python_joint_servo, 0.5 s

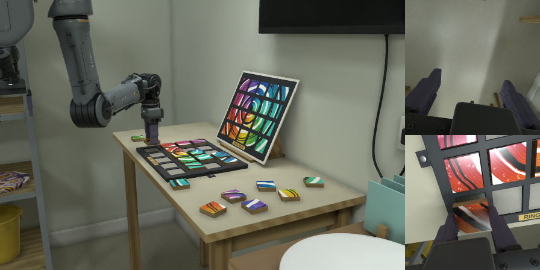R joints -3 3 39 100 24 -100 27, 303 -533 857, 0 0 -100, -100 0 0, 49. L joints 27 -12 -48 81 35 -111 14, 457 -78 967, 0 0 -100, 0 -100 0, 94. Torso joints 611. Base. Camera -1032 -129 1246, 88 -40 -26, -42 -91 -1
right.servo_j([-0.048, 0.056, 0.687, 1.738, 0.424, -1.753, 0.472])
right.gripper.move(0.049)
left.servo_j([0.470, -0.207, -0.831, 1.415, 0.614, -1.946, 0.249])
left.gripper.move(0.094)
torso.move(0.611)
base.move(0.000, 0.000, 0.000)

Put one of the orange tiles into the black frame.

right.servo_j([-0.033, 0.028, 0.706, 1.677, 0.419, -1.679, 0.451])
right.gripper.move(0.043)
